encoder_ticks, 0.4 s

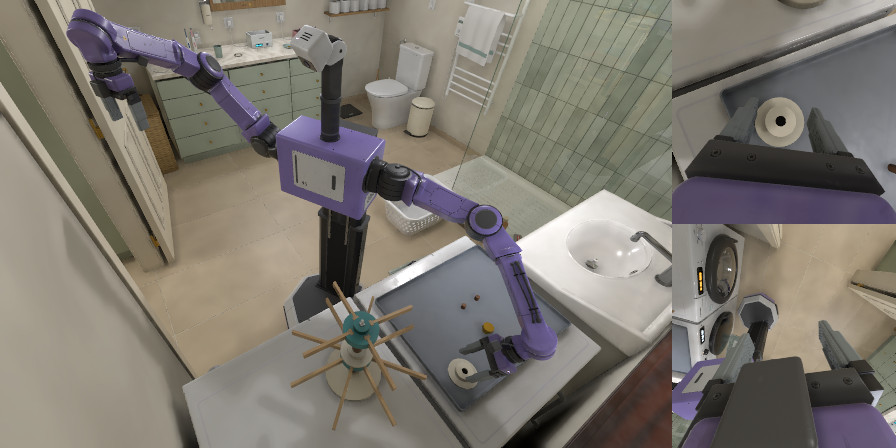R joints 169 37 27 63 67 159 114, 431 -413 581, 0 0 -100, 0 -100 0, 94. L joints 94 89 52 53 -3 -94 90, 367 643 72, 27 -55 -79, -90 -44 0, 70. Torso joints 824. Base. Camera 910 449 1022, -64 -31 -70, -46 88 4
3973,2468,2357,2764,2816,3855,3344,94,3119,3059,2644,2646,2018,978,3074,70,824,0,0,2048

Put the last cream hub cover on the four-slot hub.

3974,2469,2357,2764,2815,3855,3344,94,3018,2984,2585,2574,2158,1017,2967,70,824,0,0,2048
